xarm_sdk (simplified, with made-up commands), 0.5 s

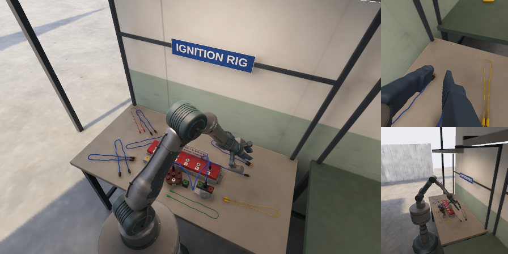R 439 -521 237, 20 -65 -73, -94 9 -34, 25. Base. Camera -274 -226 1179, 70 4 -71, 7 -100 2
arm.set_servo_cartesian([439.4, -520.9, 236.7, -155.1, -36.4, -111.2])
arm.set_gripper_position(239)
base.move(0.0, 0.0, 0.0)

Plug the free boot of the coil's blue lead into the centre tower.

arm.set_servo_cartesian([457.3, -554.2, 161.0, -172.9, -51.1, -95.9])
